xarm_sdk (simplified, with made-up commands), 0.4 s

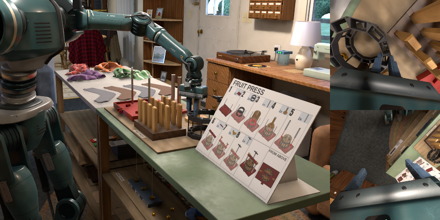R 381 -250 520, 0 0 -100, 0 100 0, 110. L 565 305 88, 0 0 -100, -94 34 0, 19. Base. Camera 797 -1127 519, -23 93 -28, 97 24 1
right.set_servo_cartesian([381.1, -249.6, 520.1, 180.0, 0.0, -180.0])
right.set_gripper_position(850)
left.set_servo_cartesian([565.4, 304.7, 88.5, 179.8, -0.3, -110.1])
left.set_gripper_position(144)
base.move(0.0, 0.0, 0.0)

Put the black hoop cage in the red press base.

right.set_servo_cartesian([381.5, -249.6, 519.9, 180.0, 0.0, -180.0])
left.set_servo_cartesian([565.4, 304.7, 110.5, 179.8, -0.3, -109.1])
left.set_gripper_position(0)
